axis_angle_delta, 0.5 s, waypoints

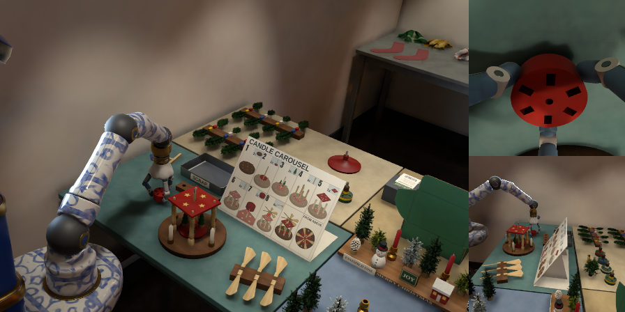R 589 186 772, 0 0 -100, 59 -80 0, 54, tips 0 -33 145, 31 18 146, -31 19 146. Base. Camera -565 -992 1937, 69 51 -51, 63 -77 9

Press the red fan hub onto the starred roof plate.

position: -1.5 -4.8 9.2; rotation: -0.04 1.00 -0.03 0.5; gripper: 4.0; thumb: 0.0 3.7 -2.0; index: -4.5 -2.6 -3.2; middle: 4.5 -2.8 -3.2
base: -0.1 0.0 0.0
